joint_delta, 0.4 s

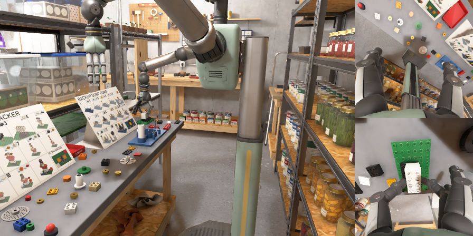R joints 83 45 -105 64 -70 3 111, 600 -412 70, 0 -1 -100, 100 -2 0, 30, tips 0 -25 143, 23 80 145, 0 23 146, -23 78 145. L joints 154 53 -143 108 -84 33 -107, 463 387 398, 0 -1 -100, 54 -84 0, 126, tips 0 76 145, 23 -74 147, 0 -74 147, -23 -74 147. Torso joints 820. Base. Camera -94 1280 502, 25 -93 -25, -96 -26 1

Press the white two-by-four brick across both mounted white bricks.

R512506505511484500503514t500493501i500517490m500507500r500517490 L499500500500501500500500 B500500500
